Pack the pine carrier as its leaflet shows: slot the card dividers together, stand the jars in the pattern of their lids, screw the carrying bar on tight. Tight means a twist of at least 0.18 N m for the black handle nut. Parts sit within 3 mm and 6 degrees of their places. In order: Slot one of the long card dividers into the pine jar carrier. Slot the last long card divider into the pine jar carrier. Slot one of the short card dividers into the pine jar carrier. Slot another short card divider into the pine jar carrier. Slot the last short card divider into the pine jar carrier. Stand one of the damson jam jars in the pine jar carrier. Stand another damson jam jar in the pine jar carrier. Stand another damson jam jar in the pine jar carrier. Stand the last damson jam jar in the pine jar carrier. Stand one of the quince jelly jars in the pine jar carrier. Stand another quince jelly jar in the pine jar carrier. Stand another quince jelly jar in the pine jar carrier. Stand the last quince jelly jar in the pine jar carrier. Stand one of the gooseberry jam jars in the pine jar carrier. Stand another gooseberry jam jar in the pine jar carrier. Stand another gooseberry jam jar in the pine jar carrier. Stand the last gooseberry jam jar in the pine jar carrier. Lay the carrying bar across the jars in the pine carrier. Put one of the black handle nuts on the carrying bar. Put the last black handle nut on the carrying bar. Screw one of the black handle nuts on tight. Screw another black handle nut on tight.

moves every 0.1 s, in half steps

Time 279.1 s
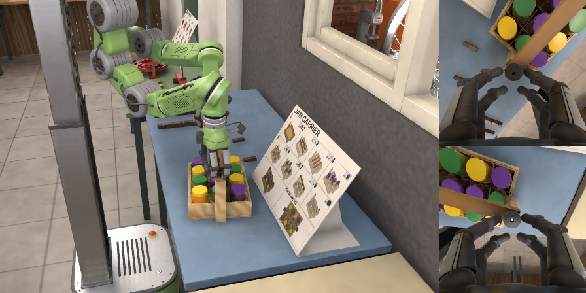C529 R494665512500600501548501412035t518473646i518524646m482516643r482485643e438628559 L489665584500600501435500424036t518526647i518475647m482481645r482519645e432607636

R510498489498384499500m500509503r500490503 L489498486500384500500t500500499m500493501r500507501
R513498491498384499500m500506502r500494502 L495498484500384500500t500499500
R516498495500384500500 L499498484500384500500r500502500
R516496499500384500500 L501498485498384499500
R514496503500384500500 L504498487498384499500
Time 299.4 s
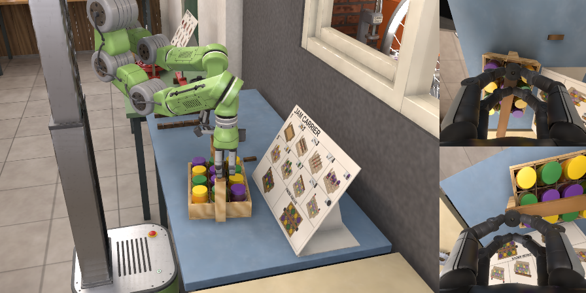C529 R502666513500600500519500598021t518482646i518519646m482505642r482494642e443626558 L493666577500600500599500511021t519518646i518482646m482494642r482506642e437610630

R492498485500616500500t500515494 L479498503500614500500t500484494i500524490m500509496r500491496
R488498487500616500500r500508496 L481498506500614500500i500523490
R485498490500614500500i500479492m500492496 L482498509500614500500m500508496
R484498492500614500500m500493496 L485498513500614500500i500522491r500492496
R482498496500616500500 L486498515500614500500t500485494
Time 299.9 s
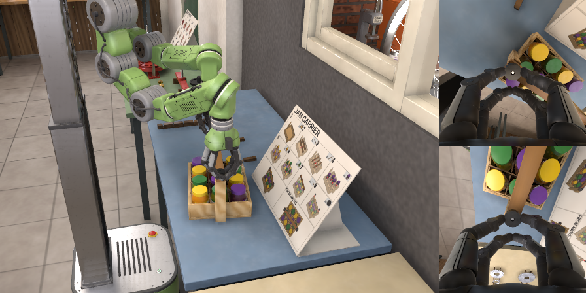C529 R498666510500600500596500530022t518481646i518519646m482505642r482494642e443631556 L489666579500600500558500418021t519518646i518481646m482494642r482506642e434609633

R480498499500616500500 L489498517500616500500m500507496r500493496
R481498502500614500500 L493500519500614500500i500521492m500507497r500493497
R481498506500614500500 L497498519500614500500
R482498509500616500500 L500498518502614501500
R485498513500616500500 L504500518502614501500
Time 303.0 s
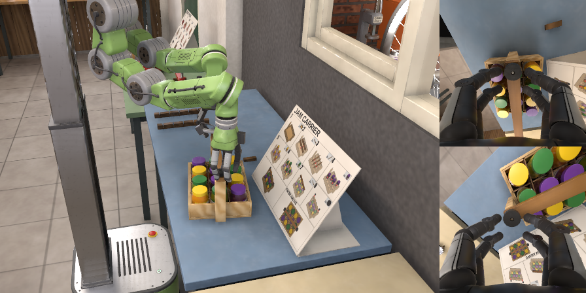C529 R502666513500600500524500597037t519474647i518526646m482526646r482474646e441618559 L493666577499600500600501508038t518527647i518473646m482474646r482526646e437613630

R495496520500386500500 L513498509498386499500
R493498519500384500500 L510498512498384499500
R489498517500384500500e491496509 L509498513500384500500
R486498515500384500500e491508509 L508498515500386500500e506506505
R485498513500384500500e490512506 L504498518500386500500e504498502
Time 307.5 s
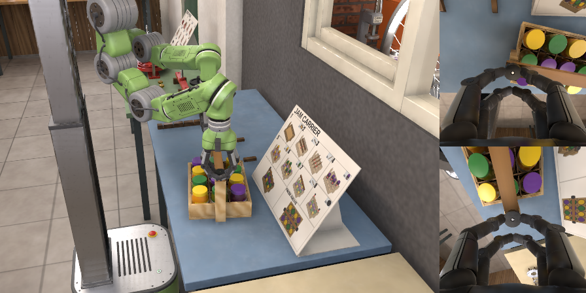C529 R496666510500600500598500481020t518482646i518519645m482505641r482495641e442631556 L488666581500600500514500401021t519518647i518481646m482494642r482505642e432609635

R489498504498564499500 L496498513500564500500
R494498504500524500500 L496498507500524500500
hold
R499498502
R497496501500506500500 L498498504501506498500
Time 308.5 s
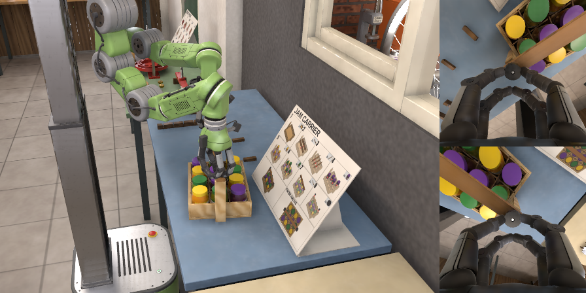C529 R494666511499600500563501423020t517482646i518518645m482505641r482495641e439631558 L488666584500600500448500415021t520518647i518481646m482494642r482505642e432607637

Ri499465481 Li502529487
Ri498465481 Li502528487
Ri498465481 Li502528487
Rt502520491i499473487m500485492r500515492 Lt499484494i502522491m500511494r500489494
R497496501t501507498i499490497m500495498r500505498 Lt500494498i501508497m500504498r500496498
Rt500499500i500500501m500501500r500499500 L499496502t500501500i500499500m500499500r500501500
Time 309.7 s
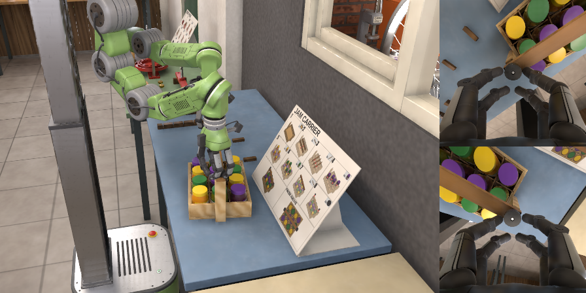C529 R494666511499600500558501419036t517474646i518526646m482515643r482485643e439631558 L488666584500600500448500415036t519526647i518474647m482485644r482514644e432607636

Rt501485501i500516501m500524504r500475504 Lt499516500i500483500m500476503r500525503
R499494502i500510501m500517502 L497496501t500510500i500488500m500482501r500518501
R497474501t501497500i500505500r500490501 L496476503t500505500i500494499r500511500
R495454502 L496454503i500499500m500495500
R490442497m500502500 L499442506
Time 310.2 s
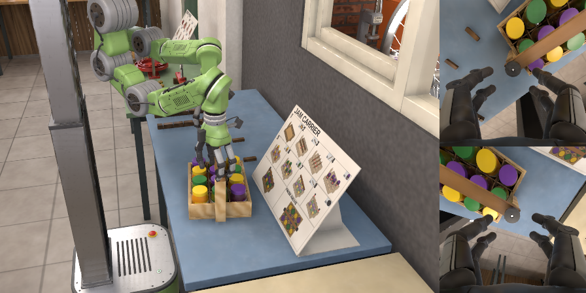C529 R494661511499600500558501419066t518459647i518541647m482539647r482460647e439626558 L488661584500600500448500415066t519541647i518459646m482460646r482540646e432605637

R484444492 L503442513r500501500
R474456480 L509454527500496500500
R462470470m500501500 L518468540500492500500
R445480454 L527480558502490501500
R428484442 L533486572502486501500
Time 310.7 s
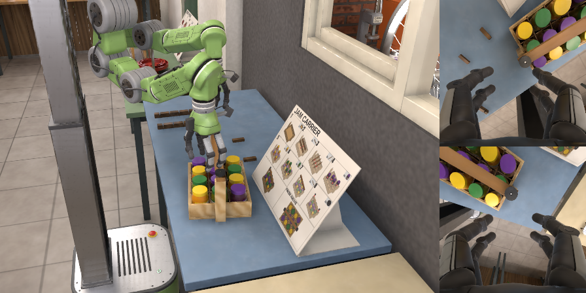C529 R485651504500600501558501419066t519459646i518541646m482541647r482459647e436616557 L493650592500600500452500412066t519541647i518459647m482460647r482541646e433599640

R420490436e477480484 L537492583500484500500e507500517
R419492435498500499500 L537492583500484500500
R420494436 L530496569500488500500
R425496440 L522498551
R440496450 L512496526503496499500
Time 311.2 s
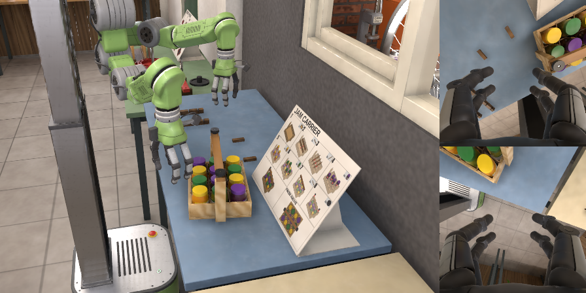C529 R464649487501600501558500419066t519459646i518541646m482541647r482459647e431612551 L502649611500600499462499407066t519541647i518459647m482460647r482541646e436600649

R455496464 L501498507
R476496481
hold
L498498504
hold
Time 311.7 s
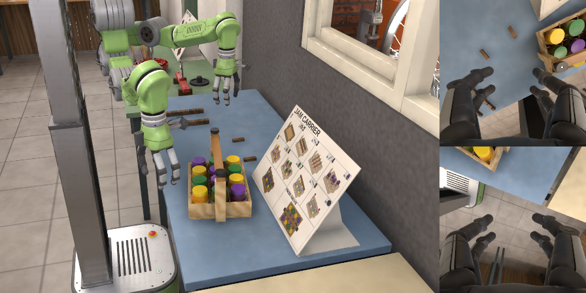C529 R459649482500600500558500419066t519459646i518541646m482541647r482459647e430612549 L503649612500600501463501407066t519541647i518459647m482460647r482541646e436599649

hold
hold
hold
hold
hold
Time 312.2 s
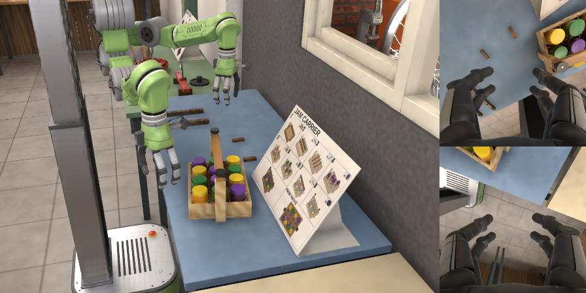C529 R459649482500600500558500419066t519459646i518541646m482541647r482459647e430612549 L503649612500600501463501407066t519541647i518459647m482460647r482541646e436599649

hold
hold
hold
hold
hold
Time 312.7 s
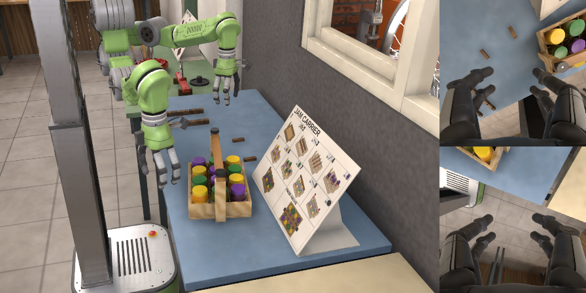C529 R459649482500600500558500419066t519459646i518541646m482541647r482459647e430612549 L503649612500600501463501407066t519541647i518459647m482460647r482541646e436599649

hold
hold
hold
hold
hold
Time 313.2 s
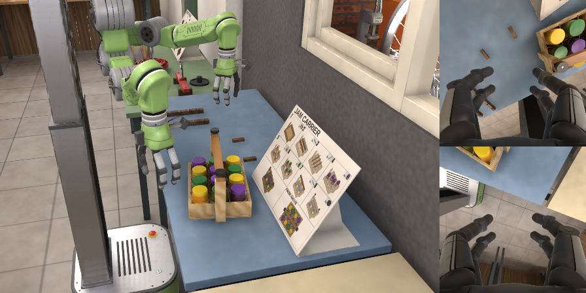C529 R459649482500600500558500419066t519459646i518541646m482541647r482459647e430612549 L503649612500600501463501407066t519541647i518459647m482460647r482541646e436599649

done
